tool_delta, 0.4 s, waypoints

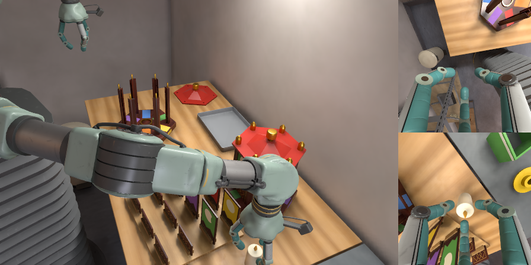R 158 647 418, 0 100 0, -73 0 -69, 46, tips 0 -30 147, 27 15 147, -27 15 147. L -421 430 1092, 0 100 0, 69 0 -73, 43, tips 0 30 147, 25 -15 147, -25 -15 147. Base. Camera 713, 2 60 80, 100 -4 0

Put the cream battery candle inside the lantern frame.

R500500511500500501479t500512498i488494497m512494497 L499500500500500500501i500500500m500500500 B500500500
